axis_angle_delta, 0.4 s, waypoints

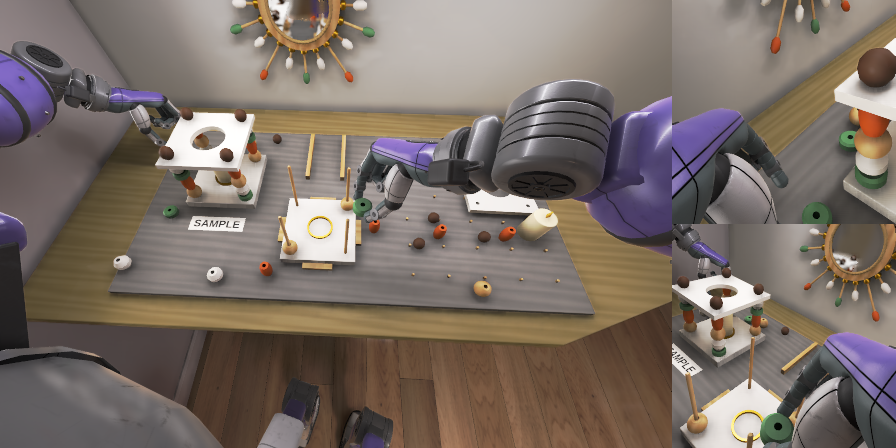R 372 61 175, -26 31 -92, 76 64 0, 13, tips 15 27 124, 15 66 125, 7 44 65, -10 42 57. L 481 546 60, -6 -32 -95, -99 17 0, 24, tips 15 -20 125, 15 -73 125, 6 -44 74, -10 -40 66. Base. Head 20 59. Camera 144 23 493, 48 18 -86, 34 -94 0

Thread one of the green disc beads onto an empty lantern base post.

right position: -0.8 0.8 -0.3; gripper: 0.0; thumb: 0.1 0.6 -0.1; index: 0.1 -0.6 -0.1; middle: 0.0 0.0 0.0; ring: 0.0 0.1 0.0
left position: 0.0 -0.2 -0.1; rotation: -0.01 0.01 -1.00 3.8; gripper: 2.5; thumb: 0.0 0.0 0.0; index: 0.0 0.0 0.0; middle: 0.0 0.0 0.0; ring: 0.0 0.0 -0.1
base: 0.0 0.0 0.0
head: 0.0 -0.1
